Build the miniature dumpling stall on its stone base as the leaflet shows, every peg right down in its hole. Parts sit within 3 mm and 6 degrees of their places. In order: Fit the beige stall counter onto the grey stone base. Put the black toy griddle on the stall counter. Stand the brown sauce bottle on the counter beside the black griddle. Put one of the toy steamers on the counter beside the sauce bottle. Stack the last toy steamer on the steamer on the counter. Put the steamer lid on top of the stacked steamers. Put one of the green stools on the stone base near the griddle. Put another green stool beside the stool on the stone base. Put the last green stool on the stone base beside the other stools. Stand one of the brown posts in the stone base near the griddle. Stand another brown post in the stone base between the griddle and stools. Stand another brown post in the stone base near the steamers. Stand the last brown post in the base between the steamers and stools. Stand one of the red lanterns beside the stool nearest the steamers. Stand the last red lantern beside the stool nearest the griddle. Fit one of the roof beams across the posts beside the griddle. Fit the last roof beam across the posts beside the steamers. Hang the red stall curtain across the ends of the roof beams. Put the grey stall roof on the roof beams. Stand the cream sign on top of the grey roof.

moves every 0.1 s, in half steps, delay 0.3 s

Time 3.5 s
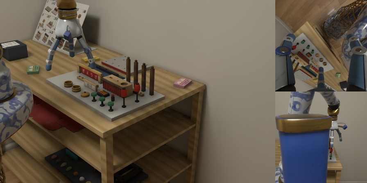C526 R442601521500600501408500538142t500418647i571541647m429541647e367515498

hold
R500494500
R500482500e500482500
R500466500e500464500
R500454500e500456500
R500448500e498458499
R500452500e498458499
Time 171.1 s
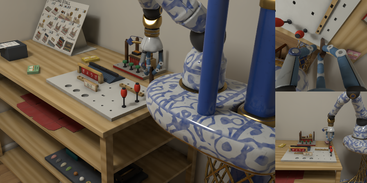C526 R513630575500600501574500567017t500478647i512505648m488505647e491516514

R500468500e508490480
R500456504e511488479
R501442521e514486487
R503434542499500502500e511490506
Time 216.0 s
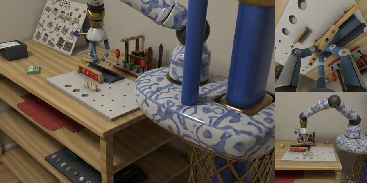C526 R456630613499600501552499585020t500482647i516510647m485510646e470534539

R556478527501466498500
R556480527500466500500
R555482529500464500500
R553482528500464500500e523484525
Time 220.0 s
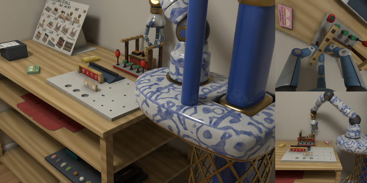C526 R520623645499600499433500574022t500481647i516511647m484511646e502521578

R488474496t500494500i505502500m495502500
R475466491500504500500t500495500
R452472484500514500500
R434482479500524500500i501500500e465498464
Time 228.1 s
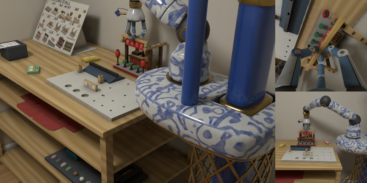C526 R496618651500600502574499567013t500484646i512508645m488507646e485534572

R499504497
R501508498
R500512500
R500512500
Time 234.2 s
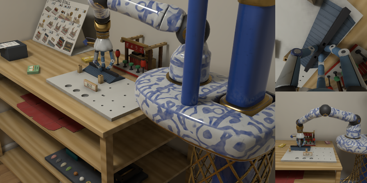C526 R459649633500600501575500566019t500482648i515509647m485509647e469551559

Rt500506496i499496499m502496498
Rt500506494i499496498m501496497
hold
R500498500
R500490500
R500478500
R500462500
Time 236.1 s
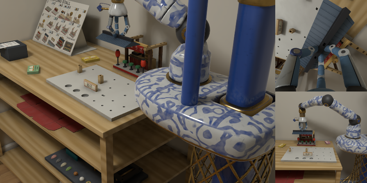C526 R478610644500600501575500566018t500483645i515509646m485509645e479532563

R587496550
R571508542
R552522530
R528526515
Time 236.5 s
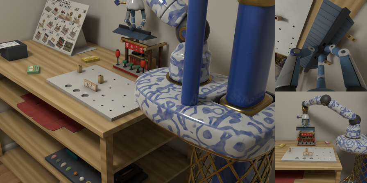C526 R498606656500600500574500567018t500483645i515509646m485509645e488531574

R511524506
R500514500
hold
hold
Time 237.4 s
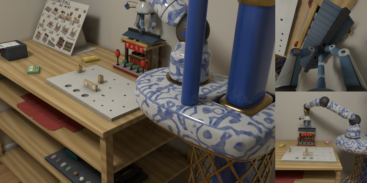C526 R508612661500600500574500567018t500483645i515509646m485509645e493535582

R499500497506500497500
R498500499506500497500
R498502499
R500508500
R500510500e493510501
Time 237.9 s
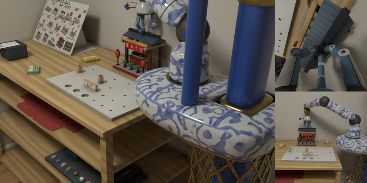C526 R508612661501600503574497567018t500483645i515509646m485509645e492534580

R500510500
R500508500
R500510500
hold
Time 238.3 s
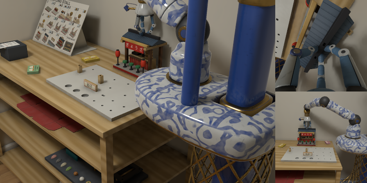C526 R508614661502600505574495567018t500483645i515509646m485509645e491535580

hold
hold
Rt500500501i500500501m500500501
Rt500500501i500500501m500500501
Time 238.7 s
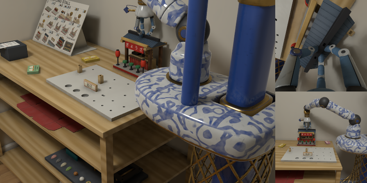C526 R507616661502600505574495567019t500482646i515509647m485509646e490536580

Rt500499500i501500500m499500500
R500498500t500499499i501500499m499500499
R500494500t500498499i502501499m498501499
R501488498i503501500m497501500
R497476494
R489464487
R470464466t500499501i503501500m498501501
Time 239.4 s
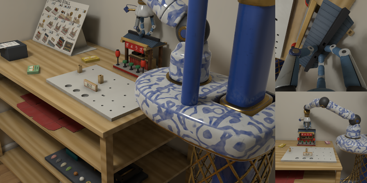C526 R507615661502600505574495567022t500480645i516510646m484510645e490536580

R453472444t500498501m498501501
R440488430t500498501i502501500m498501501e464478431
R436508424497500501500t500498501e462486430
R436522424e465492434
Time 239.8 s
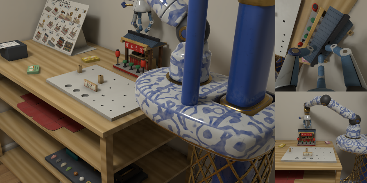C526 R503608656502600505574495567027t500479645i519511646m482511646e489531575

R437528426m499500500
R437532426497500501500
R439534427
R438536429497498501500e475508444
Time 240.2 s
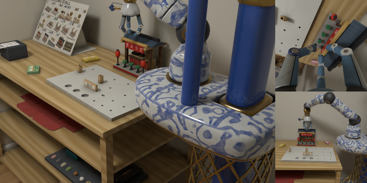C526 R487611637501600505574496567030t500477647i520512647m480512647e480527556

R438538429e474512446
R440540430497500501500e479512449
R440542428e481512450
R440544428497500501500e483514450
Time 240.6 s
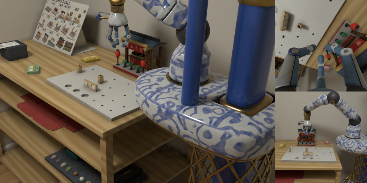C526 R474619621501600503574497568030t500477647i520512647m480512647e474528543

R440544430e484518453
R442548434497498501500e485522456
R444552435e485524460
R451554443e485526468
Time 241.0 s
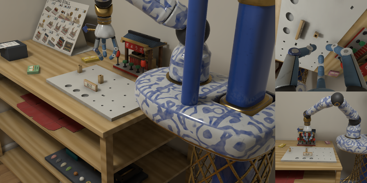C526 R462628608501600502574498567030t500477647i520512647m480512647e471530534

R462554453499500502500e486528475
R476546472e489524487
R490534488
R499516497
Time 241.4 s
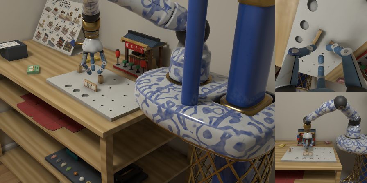C526 R450641593500600501573499568030t500477647i520512647m480512647e467537524

hold
hold
hold
R499504502499500502500
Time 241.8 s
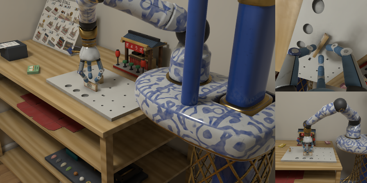C526 R449645591500600501573499568030t500477647i520512647m480512647e466540524

R499510502
R500518500
R500520500
R500518500
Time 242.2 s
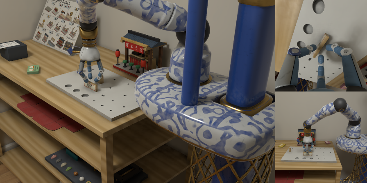C526 R448646591499600500573500568030t500477647i520512647m480512647e466539524

R500512500
R500506500
hold
hold
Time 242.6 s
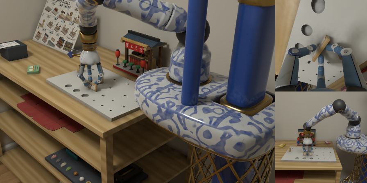C526 R448650591499600500573500568030t500477647i520512647m480512647e465542526

hold
Rt500510500i492495500m508495500
hold
Ri493496500m507496500
Ri496498500m504498500
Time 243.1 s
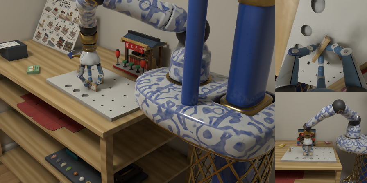C526 R448651591499600500573500568027t500479647i519511647m481511647e465542526

Rt500504499i495497499m505497499
Rt500506498i494496498m506496498
Rt500507497i494495497m506495497
Rt500508497i496494497m505494497
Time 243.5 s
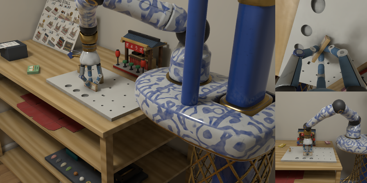C526 R448651591499600500573500568014t500485647i512508647m488508647e465542526

Rt500509496i498494497m503493497
Ri500493497m500493497
hold
hold
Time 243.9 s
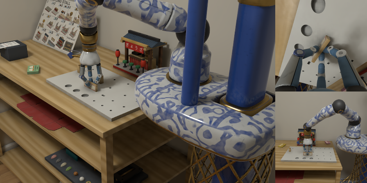C526 R448651591499600500573500568009t500485647i509507646m491507646e465542526

R502490501
R502480501
R502466501
R503452504e511476488
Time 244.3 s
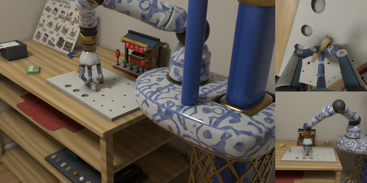C526 R448650591499600500573500568009t500485647i510507645m490506646e465541526

R510434512e515468492
R520420522e521460499
R532420537e522460514
R543428552e521464529
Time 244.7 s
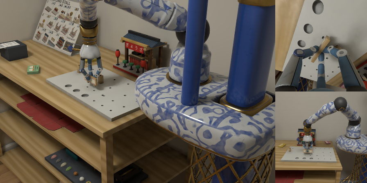C526 R449642592499600500573500568009t500485647i510507645m490506645e467538524

R551440563e518472543
R557450568e516480551
R560458572499500502500e516486556
R563464574
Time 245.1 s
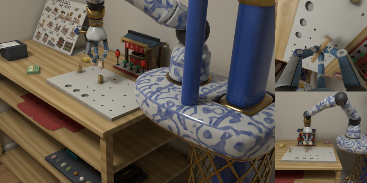C526 R457625601499600500573501568009t500485647i510507645m490506645e472529527

R563466574
R561466573
R561466573e519500562
R563464574498502499500e520504565
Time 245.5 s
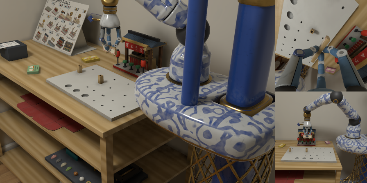C526 R472615619498600500573502568009t500485647i510507645m490506645e477524543

R563466574e527504566
R563466574e531504566
R562466571e534506565
R563468574501500503500e537510567
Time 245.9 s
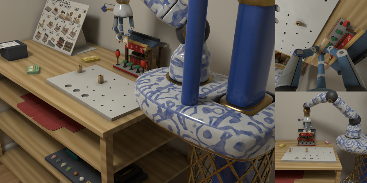C526 R485607635498600499574502568009t500485647i510507645m490506645e482525557

R563474574e541516569
R561484573
R549500557
R537516542
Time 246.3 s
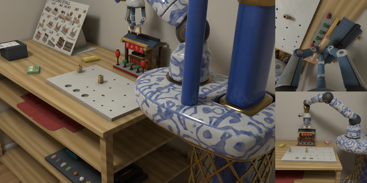C526 R497601650497600498574503568009t500485647i510507645m490506645e488526569

R519524524
R507524508
R502514501
hold
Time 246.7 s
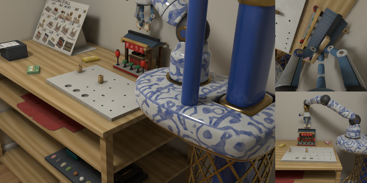C526 R507602661497600498574503568009t500485647i510507645m490506645e496531581

hold
hold
R498500499499500502500
R498500499495500504500
R498502499495498504500
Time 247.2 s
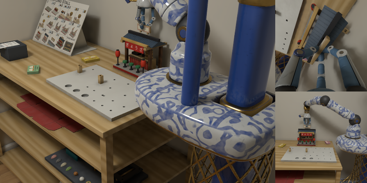C526 R508605662497600499574503568009t500485647i510507645m490506645e496532583

R500508500
R500510500499500502500
R500510500
R500512500
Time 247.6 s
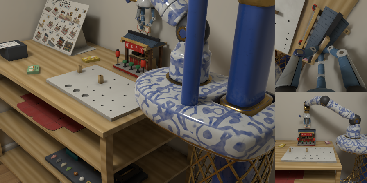C526 R507606661495600496573506568009t500485647i510507645m490506645e497533584

R500512500
R500508500
R500504500
hold
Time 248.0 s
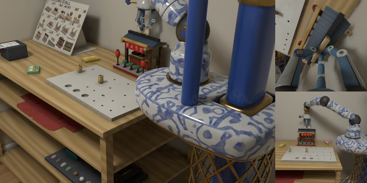C526 R507608661494600496573507568009t500485647i510507645m490506645e497533584

hold
Rt500501500i501500501m499500501
R500500500t500501500i501500500m500500501
Rt500499500m499500500
R500498500t500499499i502500499m499500499
R500494500t500498499i502501500m498501499
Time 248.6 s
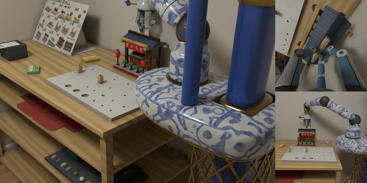C526 R507609661494600496573507568011t500485648i510507646m490507646e497534585

R501488498t500498499i503501500m497501500
R503474495t500493500i507504501m492504501
R504460488t500489500i512506501m488506501e498484487
R508448468t500485500i516508501m484508501
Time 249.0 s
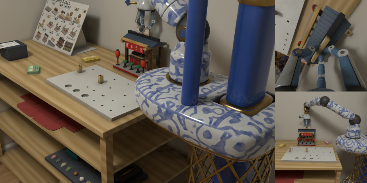C526 R507608661494600496573507568014t500482647i511508645m489508645e497534585

R513442446t500484500i518509501m483509501
R519448424t500489499i512506500
R524460411i507504500m493504500
R525472405e493446422
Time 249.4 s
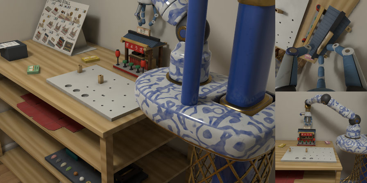C526 R509597655494600497573507568049t500466647i528516646m472516647e496526577

R525482405t500499500
R523494408
R521504421
R515514449
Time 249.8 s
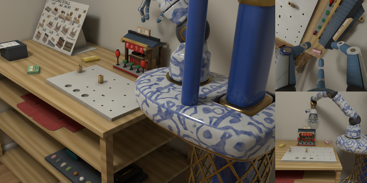C526 R514591635493600497573507568063t500460646i534520646m466520647e495513560

R507522479
R501516494
hold
hold
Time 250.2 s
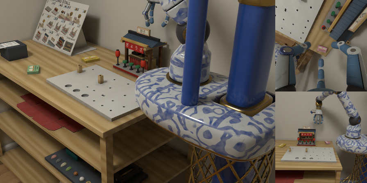C526 R517593623494600497573507568063t500460646i534520646m465520647e497508551

hold
hold
hold
hold
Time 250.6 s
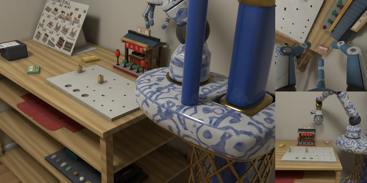C526 R517594623494600496573507568063t500460646i534520646m465520647e497508551

hold
hold
hold
hold
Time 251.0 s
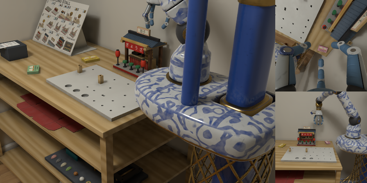C526 R517594623494600496573507568063t500460646i534520646m465520647e497508551

hold
hold
hold
hold
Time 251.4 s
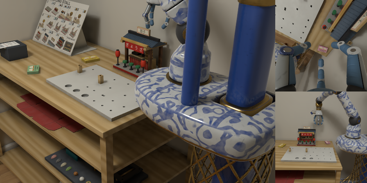C526 R517594623494600496573507568063t500460646i534520646m465520647e497508551

done
